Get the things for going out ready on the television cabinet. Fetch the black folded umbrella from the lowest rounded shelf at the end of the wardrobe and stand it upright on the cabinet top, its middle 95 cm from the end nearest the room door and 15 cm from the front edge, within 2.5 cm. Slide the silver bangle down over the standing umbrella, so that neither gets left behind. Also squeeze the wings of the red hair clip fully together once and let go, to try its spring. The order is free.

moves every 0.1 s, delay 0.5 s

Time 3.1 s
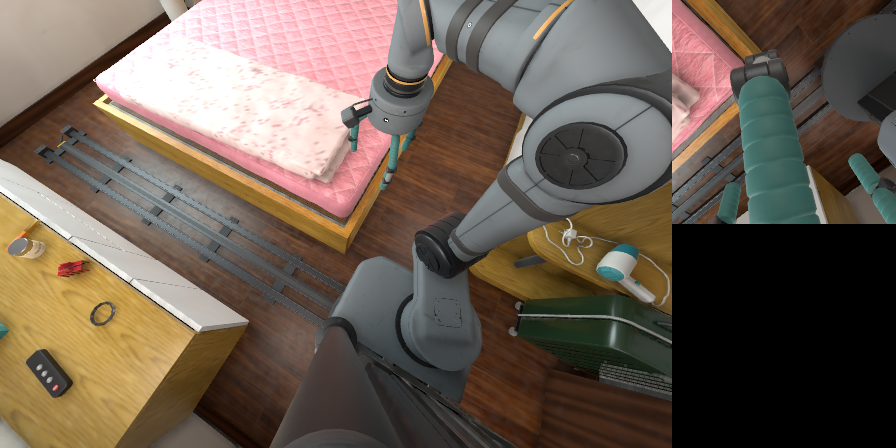C569 R528611334500600500587500451128e556533282

hold
B500500498
B500500494
B500500488
B500499481
B500499475
B500499469
B500498463
B500498458
B500498452
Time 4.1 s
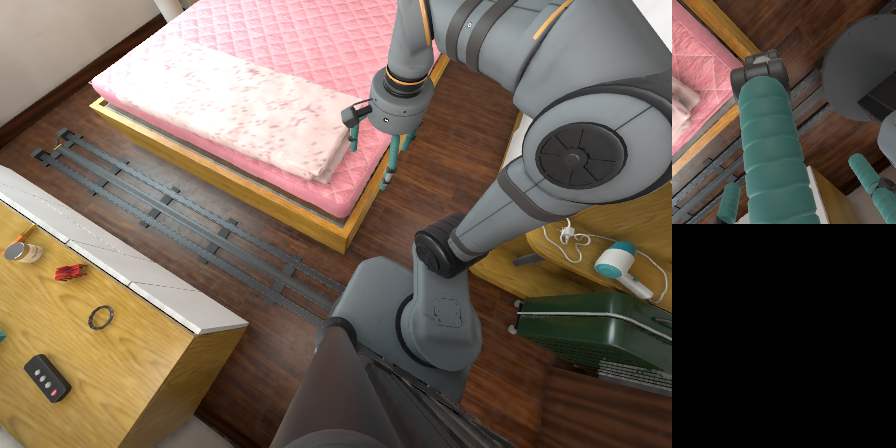C569 R528611334500600500587500451128e556533282

B500498446
B501497442
B501497438
B501497433
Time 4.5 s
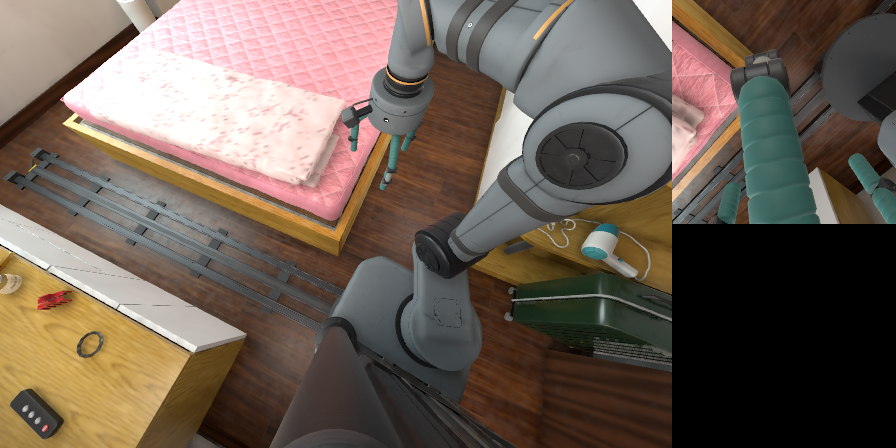C569 R528611334500600500587500451128e557533282

B501497430
B501496427
B502496424
B502496421
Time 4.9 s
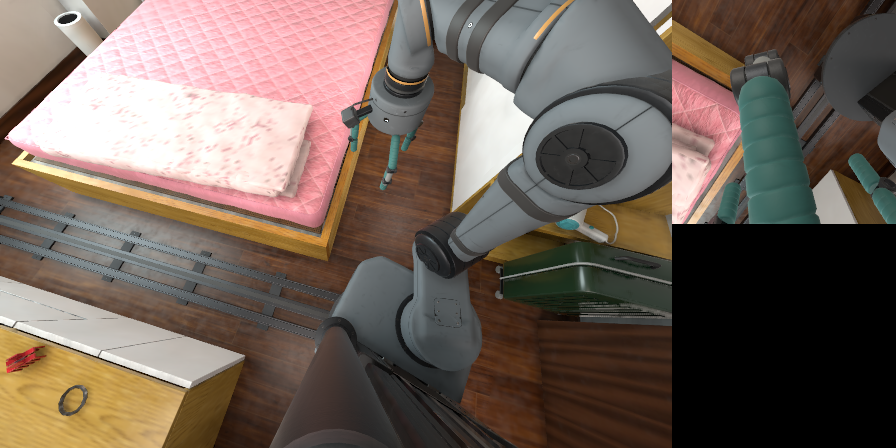C569 R528611334500600500587501451128e557533282

B502496418
B503496417
B503496416
B503496415
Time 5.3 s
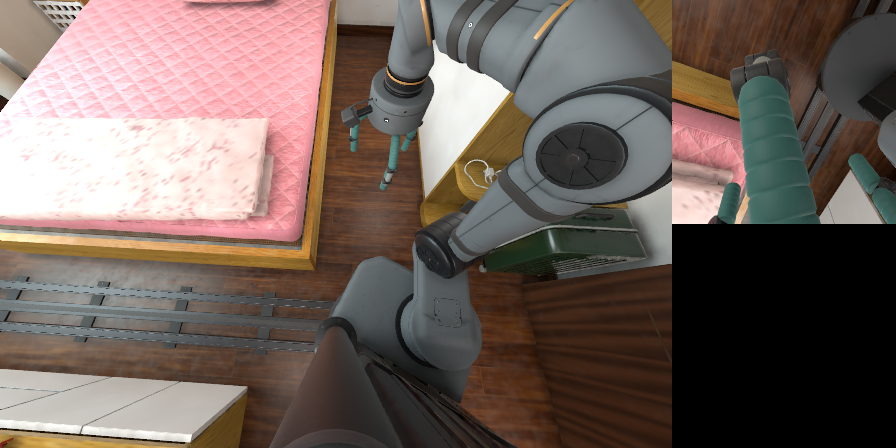C569 R528611334499600500587501451128e558533282

B503497415
B504497415
B504497416
B504497417
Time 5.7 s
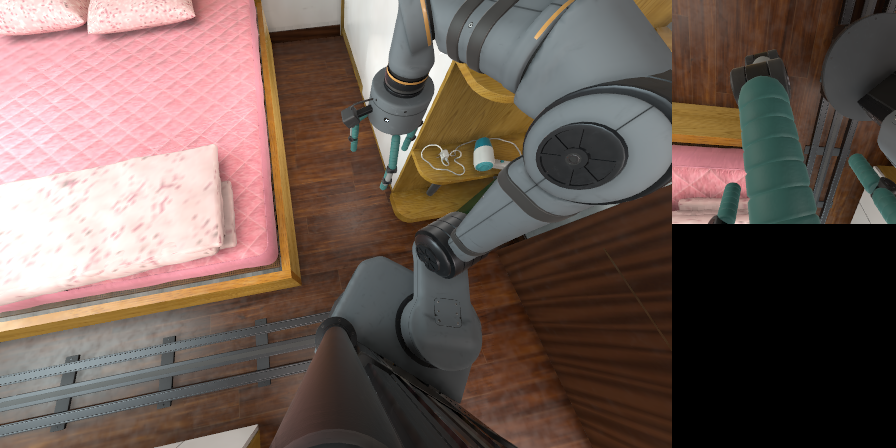C569 R528611334499600500587501451128e558533282

B504498419
B504498421
B504498423
B504499427
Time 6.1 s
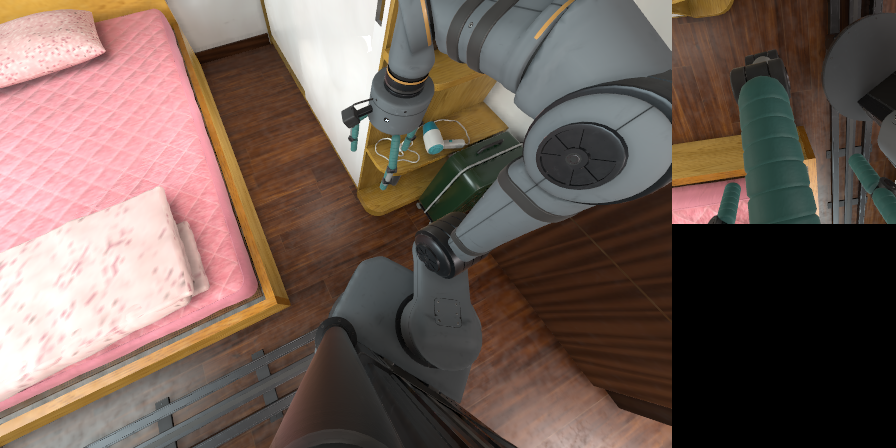C569 R528611334499600500587501451128e558533282

B503499430
B503499433
B503500437
B503500442
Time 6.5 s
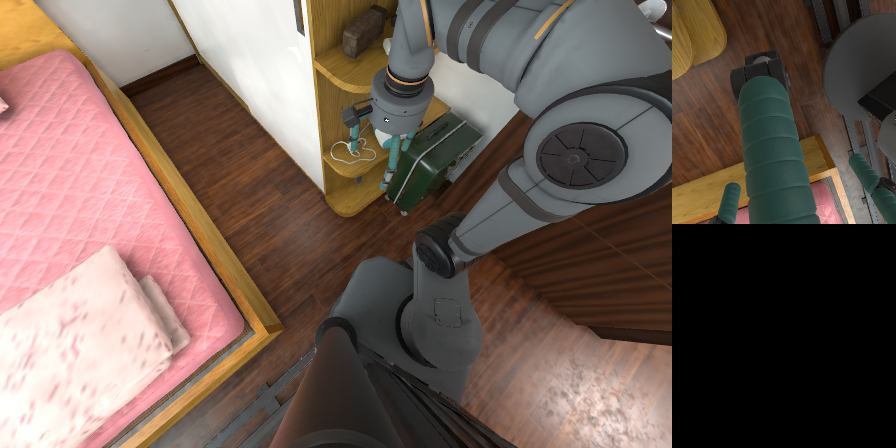C569 R528611334499600500587501451128e557533282

B502500447
B502500452
B502500457
B502500463
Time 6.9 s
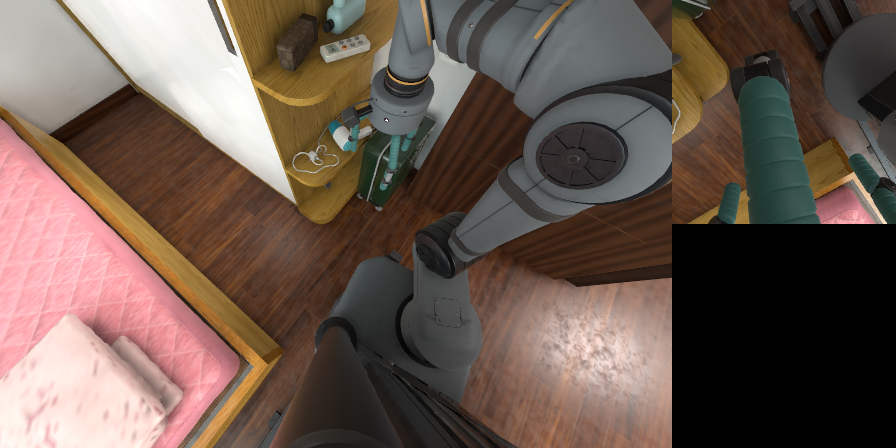C569 R528610334499600500587501451128e557533282

B501500469
B501500474
B501500480
B500500487
